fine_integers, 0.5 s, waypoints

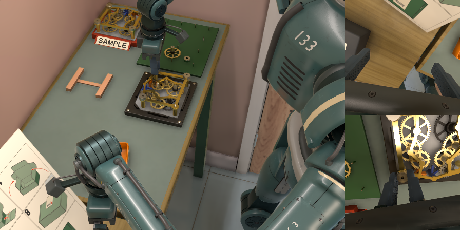R 394 -328 66, -3 0 -100, 12 99 0, 18. L 456 205 137, 0 0 -100, 0 -100 0, 110. Base. Camera 331 665 940, 1 -68 -73, -100 -3 1
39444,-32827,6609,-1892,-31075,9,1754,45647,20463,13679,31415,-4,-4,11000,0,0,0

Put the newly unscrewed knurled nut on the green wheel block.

39399,-32845,6595,-2396,-31027,-106,2854,45625,20455,13698,31414,-4,1,11000,-19,-5,0
